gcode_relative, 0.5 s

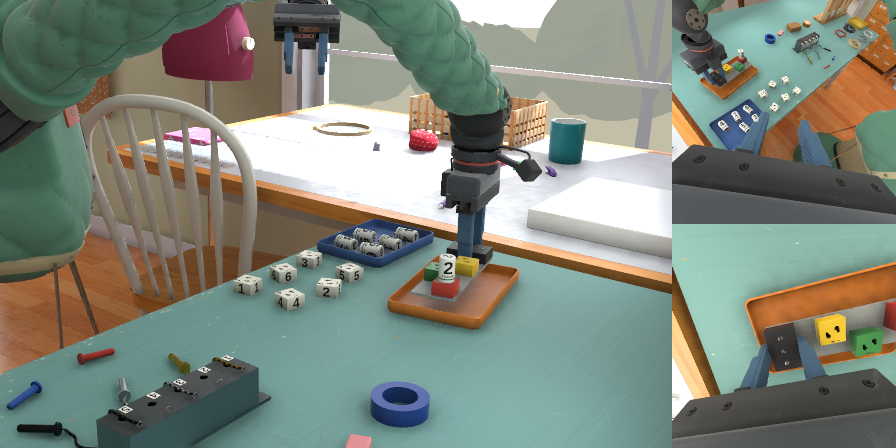R 725 -322 791, 1 0 -100, -64 -77 -1, 37. L 529 -51 1024, -18 -75 -64, -97 23 0, 42. Camera 260 -1399 1193, 22 93 -30, 97 -23 2

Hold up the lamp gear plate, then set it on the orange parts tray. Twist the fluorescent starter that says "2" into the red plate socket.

T1 G91 G1 X0.9 Y-0.9 Z-23.1 A0.1 B0.0 C0.2 S0.3
T2 G91 G1 X0.4 Y-0.6 Z-0.2
